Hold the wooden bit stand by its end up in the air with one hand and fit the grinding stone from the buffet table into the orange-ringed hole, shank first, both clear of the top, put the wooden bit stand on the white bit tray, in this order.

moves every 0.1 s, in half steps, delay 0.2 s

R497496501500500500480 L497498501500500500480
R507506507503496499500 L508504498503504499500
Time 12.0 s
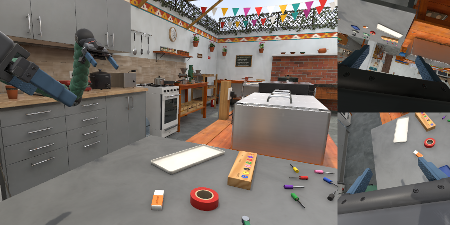C511 R450512344540559570584507446110e336537241 L431497500561562451557507582110e341545603

R524520518508490496466 L529514493507512500464
R545538530514482493500 L554528488513520502500
R563552540520476492500 L576540484518526502480
R572558544522474493500 L584544482519528501500
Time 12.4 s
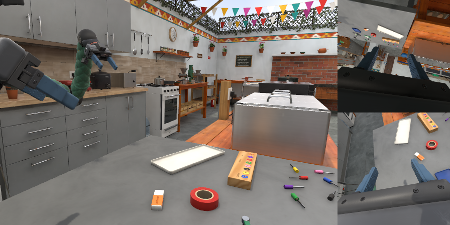C511 R455517347536554576588508452076e339537241 L437500498557565450564503577070e347546601

R574556545519474493500e581452494 L583546481519530501490
R560544536512480493500e579430490 L565536486516526501500
R542526523502488497500e563432489 L543522493512518501500
R526512515498494499500e549448495 L525512495507510500500
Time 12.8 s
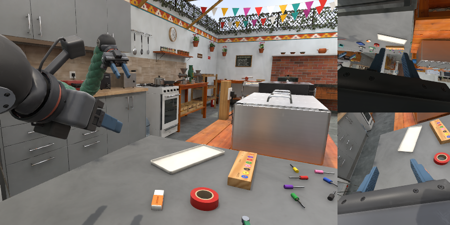C511 R471529356524542588595509470076e353528240 L454510494545573449578495562040e360547594

R522506515498496499500e547442495 L521510497507508500500
R524510514498496499500e549426495 L522512496507510500500
R526514515497496501500e554416495 L528514495507510500500
R524512511 L525512495506508499500
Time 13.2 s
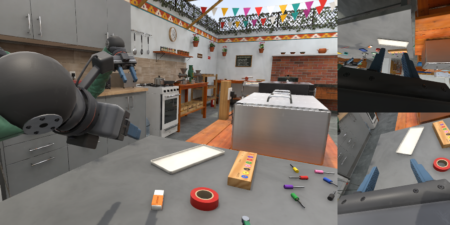C511 R477532359520543588596509474076e362517239 L460513492541576449583492555040e366546591

R520508509496498502500 L521510497504508501500
R516502506494500501500 L516506498504508501500
R516502506493500500500 L516506498504506501500
R514504507494498501500 L514508497506506499500
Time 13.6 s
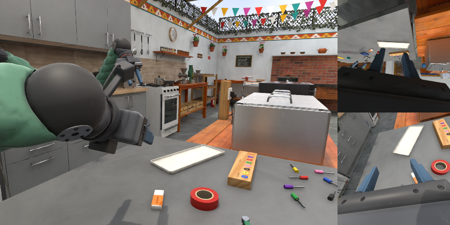C511 R483535361518546587596509475076e370507239 L466516491537578450586491550040e370546589

R516504508494498501500 L517508497506506499500
R518504510494500501500 L518508498503506499500
R517506511494500501500 L517508497503506499500
R517504511494500501500 L516508498504508501500
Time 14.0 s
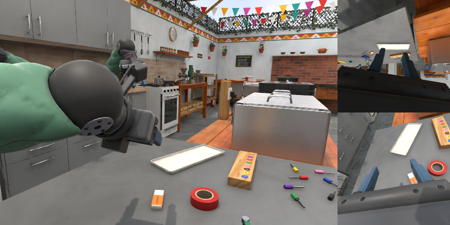C511 R487537363517549585597509476076e375515242 L469518490535580451588489546040e373546587

R519504508493500500500 L517508497504508501500
R530506513489500502500 L528514495507510500500
R544510517482500505500 L541520494510514499500
R552512523479502505500 L547524491512518501500
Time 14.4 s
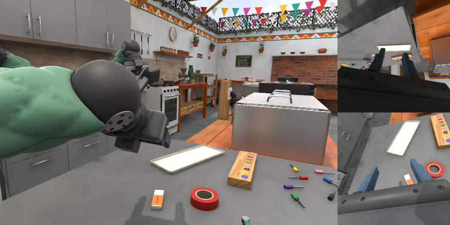C511 R492538365516554583597509476076e381522246 L474521489532582452591488540040e377545585

R555510522477502506500 L551526489512518501500
R559510523474504507500 L558530489514520500500
R565508525468506508500 L567534487516524501500
R571510526464506507500 L577538486519528501500
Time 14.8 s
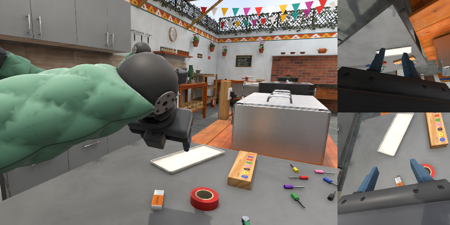C511 R504542369514567573596510473076e396531257 L486527487525586456596486525040e386542579

R574510526463506509500 L582542485521530502500e571478437
R578510528462506510500 L586542483522532500500e573476431
R579512526462506510500 L586544483522530500500
R575512524461506508500 L585542485522530500500
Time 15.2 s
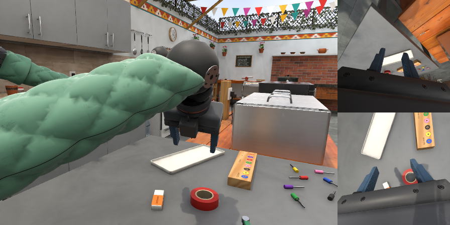C511 R521545375511585552594509467076e417532273 L504537483514592464599485502040e400537567

R571514524461506508500 L584542487521530502500
R566520523461506508500 L582542485519530501500
R565526522461506508500 L585546485520530499500
R550538515464506507500 L579548486520528499500
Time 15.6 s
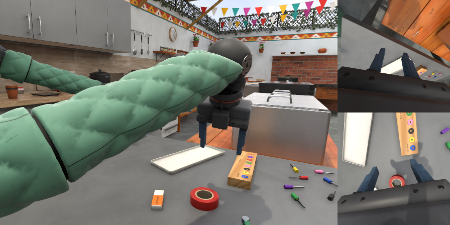C511 R537549380506596527592505461076e436529292 L522547480506597476597489477040e413529554

R537546510468506508500 L577550486522528500500
R521544505475504505500 L567554490520528499500
R511534502483502503500 L559558491518526498500
R503518502489500502500 L544560496516522498500
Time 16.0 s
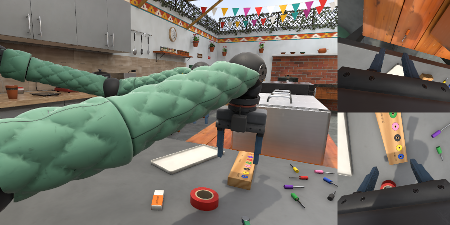C511 R546558382501600504590501457076e445526305 L539558477501599489590495456040e424522537

L528560497513518499500
R496498502 L516550501508514498500e519512436
L511536502506510499500
L503518502
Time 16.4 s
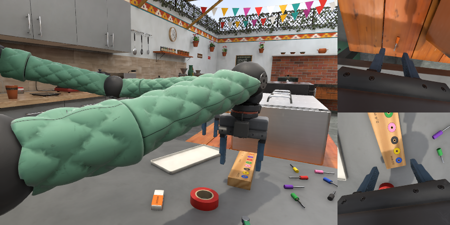C511 R547560382500600499590500457076e446526307 L546571476500600498583499444040e428521526

hold
L498498499501500498500
hold
L496496499
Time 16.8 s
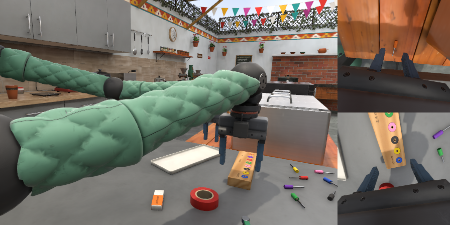C511 R547560382500600499590500457076e446526307 L547574476500600500582500442040e428522525

hold
hold
R495492504
L497496501
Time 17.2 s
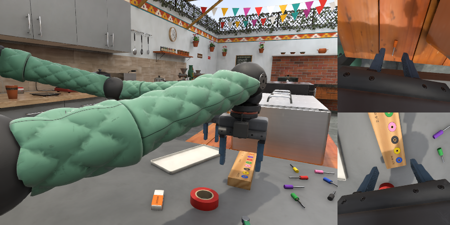C511 R547561382500600500590500457076e446526307 L547574476500600500582500442040e428522525

hold
hold
R504518501501500498497 L499518502500498500493
R509540501 L502538501500498500492
